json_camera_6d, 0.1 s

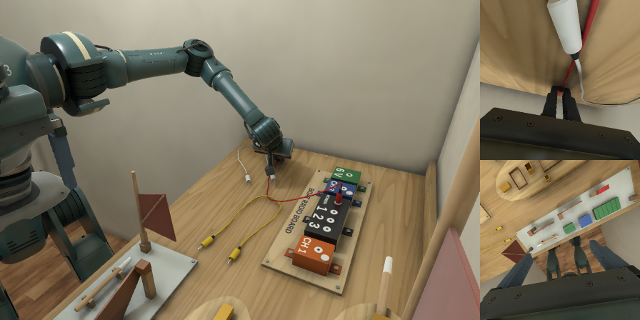R -261 46 377, 1 87 49, -68 37 -64, 110. L 124 -11 1028, 28 31 91, -92 -18 34, 12. Base. Camera 516, -1 -87 -49
{"right": {"position": [-0.261, 0.046, 0.377], "rotation": [0.737, 0.329, -0.591, -0.676, 0.370, -0.637], "gripper": 0.110}, "left": {"position": [0.124, -0.011, 1.028], "rotation": [-0.273, 0.934, -0.233, -0.922, -0.184, 0.341], "gripper": 0.012}, "base": [0.000, 0.000, 0.000]}

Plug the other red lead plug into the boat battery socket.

{"right": {"position": [-0.261, 0.046, 0.377], "rotation": [0.737, 0.329, -0.591, -0.676, 0.370, -0.638], "gripper": 0.110}, "left": {"position": [0.125, -0.012, 1.027], "rotation": [-0.274, 0.932, -0.236, -0.921, -0.184, 0.343], "gripper": 0.000}, "base": [0.000, 0.000, 0.000]}
